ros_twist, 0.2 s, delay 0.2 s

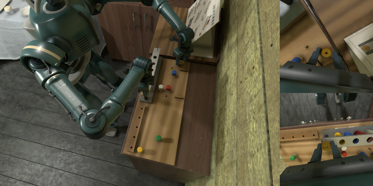R 406 -115 118, 1 0 -100, -13 99 0, 29. L 556 170 29, 0 0 -100, 71 70 0, 42. Base. Camera 543 -554 917, -18 46 -87, 97 24 -7

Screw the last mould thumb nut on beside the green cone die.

right_twist: {linear: {x: 0.000, y: 0.000, z: 0.000}, angular: {x: -0.02, y: 0.01, z: -2.09}}
right_gripper: {position: 0.000}
left_twist: {linear: {x: 0.000, y: 0.000, z: 0.002}, angular: {x: 0.00, y: 0.00, z: 0.00}}
left_gripper: {position: 0.000}
cmd_vel: {linear: {x: 0.000, y: 0.000}, angular: {z: 0.00}}
